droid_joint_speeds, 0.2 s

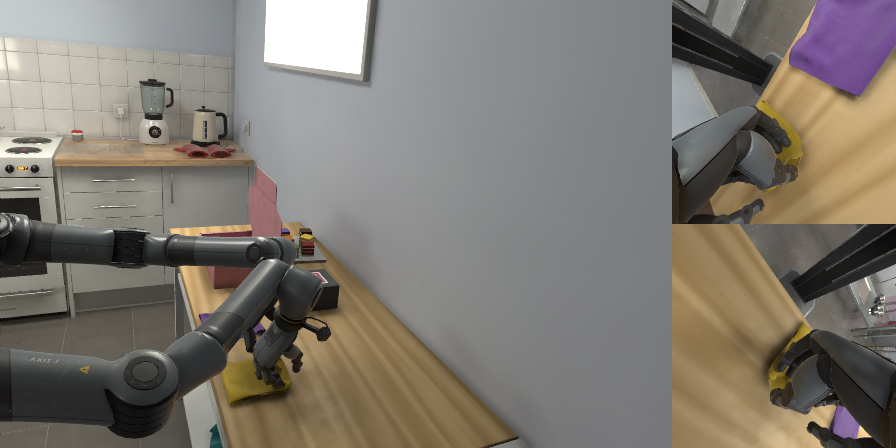R joints 72 28 -53 67 88 -96 -137, 658 -37 842, 44 27 -86, -89 2 -45, 27, tips 17 25 124, 26 69 124, 6 69 125, -15 69 121. L joints 69 29 -49 68 86 -100 -143, 659 63 844, 42 -31 -85, 89 -3 45, 28, tips 16 -25 124, 26 -69 125, 6 -69 124, -15 -69 121. Torso joints 536. Base. Camera 368 -857 1478, 39 86 -32, 92 -39 9

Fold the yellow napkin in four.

[0.14, 0.21, -0.01, 0.34, 0.08, -0.02, 0.20, 0.68, 0.000, -0.011, 0.000, 0.000, 0.006, 0.000, 0.000, 0.006, 0.000, 0.000, 0.006, 0.000, 0.05, 0.19, 0.10, 0.38, 0.00, -0.05, 0.18, 0.68, 0.000, 0.000, 0.000, 0.000, -0.006, 0.000, 0.000, -0.006, 0.000, 0.000, -0.006, 0.000, 0.000, 0.000, 0.000, 0.00]
